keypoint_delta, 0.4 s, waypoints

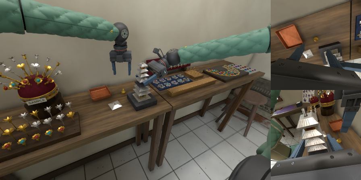R 32 289 534, -82 42 -39, -43 0 90, 72. L -76 291 616, 0 100 0, 100 0 -7, 74. Camera 1237, 0 55 83, 100 0 0

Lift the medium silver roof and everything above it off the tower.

R500500500477499550525499449 L500500500500500499500500501
